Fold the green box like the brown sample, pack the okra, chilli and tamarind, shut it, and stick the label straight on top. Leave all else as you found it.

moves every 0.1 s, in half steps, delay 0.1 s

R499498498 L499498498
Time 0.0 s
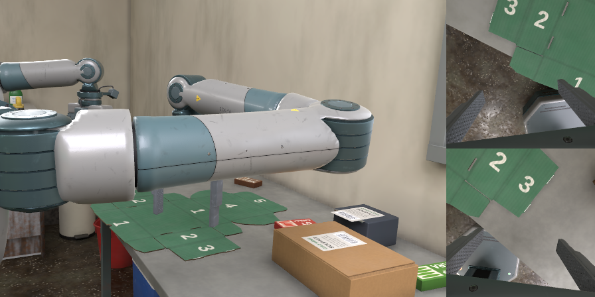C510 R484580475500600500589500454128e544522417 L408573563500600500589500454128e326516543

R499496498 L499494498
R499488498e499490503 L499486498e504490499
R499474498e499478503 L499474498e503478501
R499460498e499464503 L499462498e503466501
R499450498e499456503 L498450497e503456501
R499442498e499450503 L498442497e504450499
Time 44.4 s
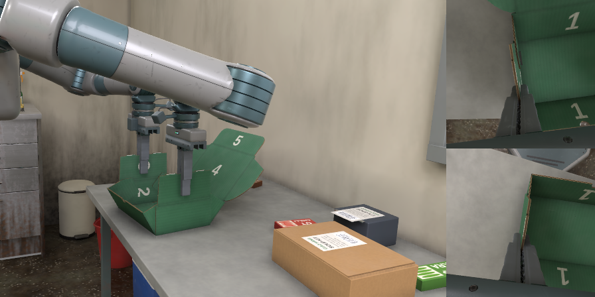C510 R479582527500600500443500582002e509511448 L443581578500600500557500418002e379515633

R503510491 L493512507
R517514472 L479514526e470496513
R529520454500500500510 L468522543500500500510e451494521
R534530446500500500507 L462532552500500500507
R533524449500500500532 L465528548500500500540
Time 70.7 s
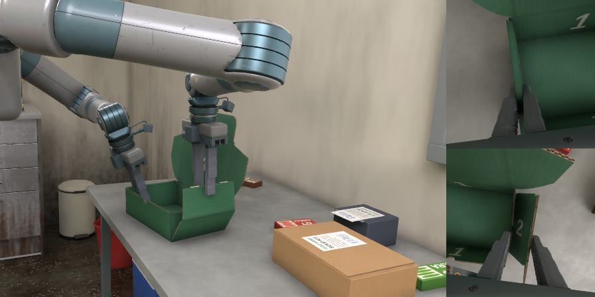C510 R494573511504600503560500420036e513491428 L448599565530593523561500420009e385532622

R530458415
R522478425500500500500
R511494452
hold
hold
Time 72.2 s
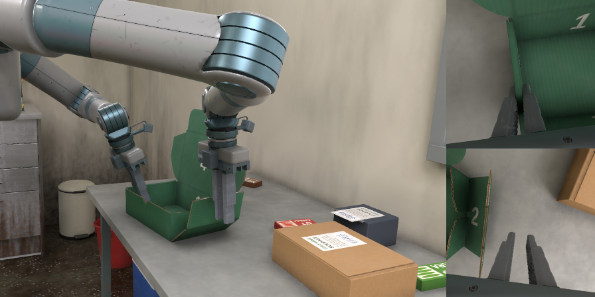C510 R505588490508600506560500420021e507496405 L448599564530593523561500420009e385532622

R463528546502500499500
R459514554
R456508556
R456502553
R460500548
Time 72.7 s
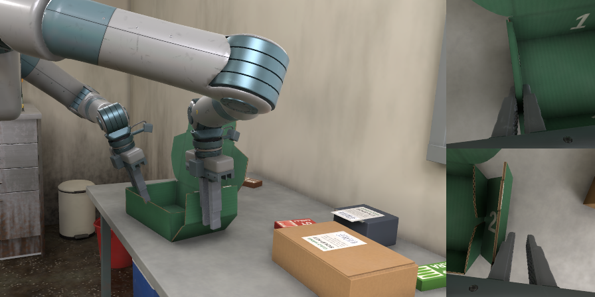C510 R496592501508599506560500420020e510502418 L448599564530593523561500420009e385532622

R466498542
R471500536
R477500527
R483494518502500499506
R493468504506500491500
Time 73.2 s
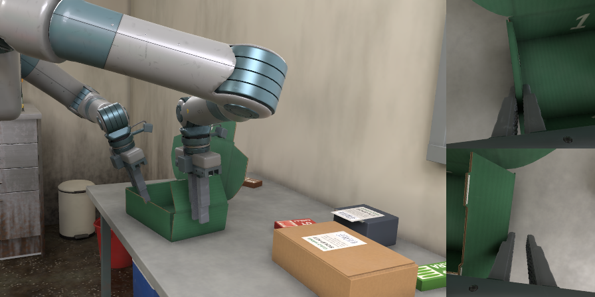C510 R490592509508599506560500420026e510504427 L448599564530593523561500420009e385532622

R501438497512500485510
R503420493514500481500e503462476
R499420498514500481511
R493434507513500484500
R487450516510500486511
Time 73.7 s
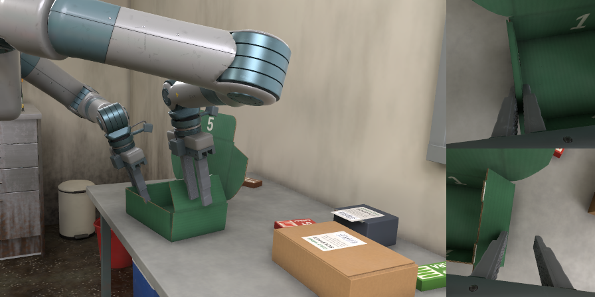C510 R490577509521596516560500420047e511497422 L448599564530593523560500420009e385532622

R479468526509500489500
R475486531508500490511
R475508531506500491500
R477524527504500492505
R483538518504500495500
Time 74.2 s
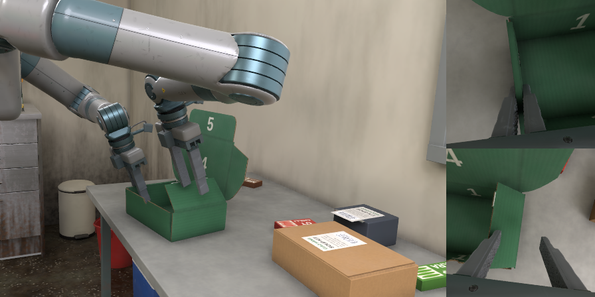C510 R486575515529593522560500420073e512500430 L448599564530593523560500420009e385532622

R486548512503500498496
R492554506502500499500
R495556503500500500482
R497556502
R495552503500500500485
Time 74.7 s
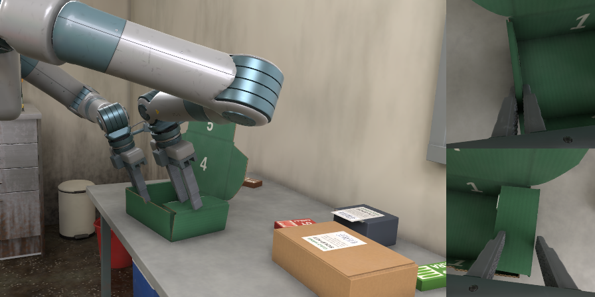C510 R484587517530593523560500420054e510509432 L448599564530593522560500420009e385532622

R495548503
R496546501500500500486
R501542494
R502536492498500501486
R505528489
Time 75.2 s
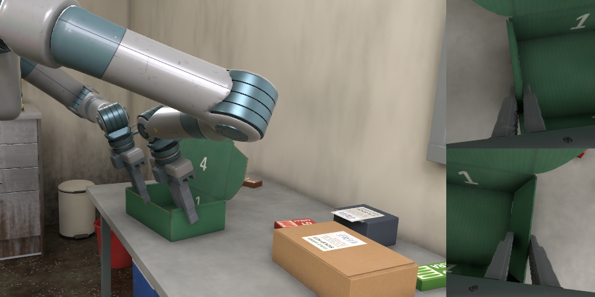C510 R485596517531592523560500420016e508514432 L448599565530593523561500420009e385532622

R501522494
hold
hold
R499506498500500500497
hold
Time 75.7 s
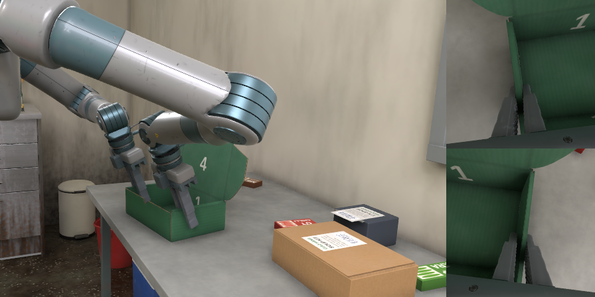C510 R485598516530593523560500420013e508515431 L448599564530593522561500420009e385532622

hold
hold
hold
hold
hold
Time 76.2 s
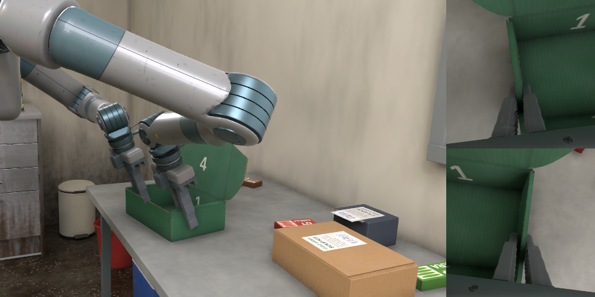C510 R485599516530593523560500420013e508515431 L448599564530593523561500420009e385532622

hold
R499504498500500500496 L496488498500502500517
L491474494
L481446486e516476506
Re502494506 L479422480501504502496e528464505
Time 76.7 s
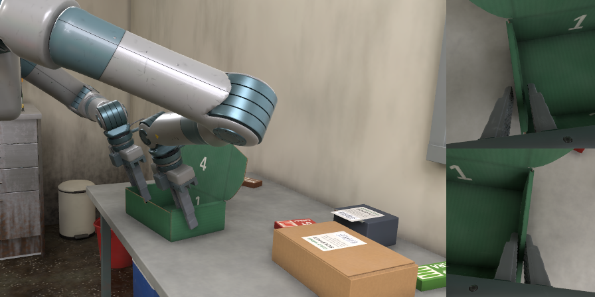C510 R485599516530593523560501420010e507515431 L446595563530593522560500420026e385531623

L502404470503524512500e558440500
L532402462506550523492e582416493
L571426462508574533493
L598454463506590537493
L615476459502598535500e588412465
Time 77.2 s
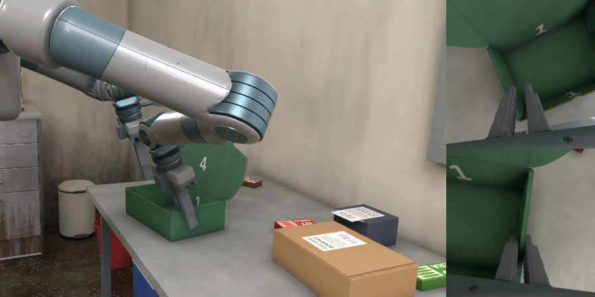C510 R485599516530593523560500420009e508515431 L456577556521597516521511403009e403513620

L618484450495602528500e583424454
R497500499 L619492433489598517500e576452444
L615500413483594504497e564484441
L612508398478588493500e554508437
L609514393477586487497
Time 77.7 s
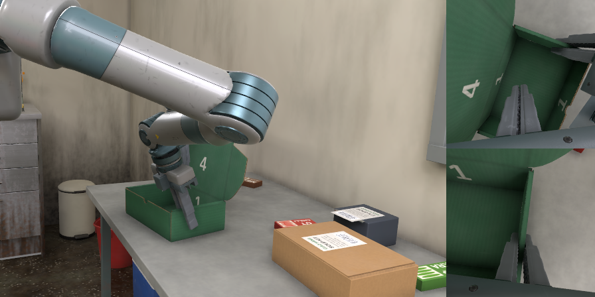C510 R485599516530593523560500420009e508515431 L483576540513599495447502415002e420503608

L590528408480570485500
L561546437487548487500
L531552467492526491500
L508544487
L499528496
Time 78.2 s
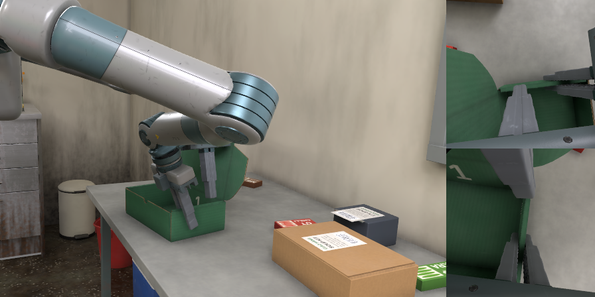C510 R485599516530593523560500420009e508515431 L497585526515597479420499439000e425511598

hold
hold
L498504501
L498510501
L498518501
L498526501
